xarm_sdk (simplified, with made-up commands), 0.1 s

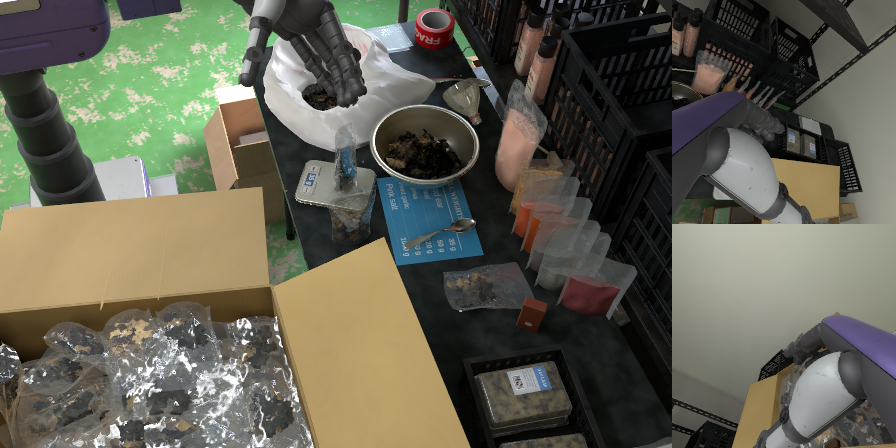R 687 -13 1224, 15 99 -6, 98 -16 -14, 168, tips 26 -18 216, 37 182 218, 7 183 219, -22 184 213, -49 181 180. L 595 578 1319, 92 -12 -38, 4 -92 39, 168, tips 26 18 216, 37 -182 218, 7 -183 219, -22 -184 213, -49 -181 180. Camera 1551 390 2194, -59 15 -79, 25 97 0
right.set_servo_cartesian([686.8, -13.5, 1224.0, -112.9, -81.5, 14.0])
right.set_gripper_position(850)
right.move_thumb(26.1, -18.5, 216.2)
right.move_index(36.9, 182.3, 218.3)
right.move_middle(6.9, 183.1, 219.3)
right.move_ring(-22.0, 183.8, 212.8)
right.move_little(-49.1, 180.7, 180.0)
left.set_servo_cartesian([594.9, 578.5, 1318.7, 134.3, -57.4, 43.1])
left.set_gripper_position(850)
left.move_thumb(26.2, 18.5, 216.2)
left.move_index(36.9, -182.3, 218.3)
left.move_middle(7.0, -182.9, 219.3)
left.move_ring(-21.9, -183.9, 212.8)
left.move_little(-49.1, -180.7, 180.0)

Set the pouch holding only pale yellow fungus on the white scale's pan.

left.set_servo_cartesian([595.1, 578.8, 1318.4, 134.3, -57.4, 43.1])
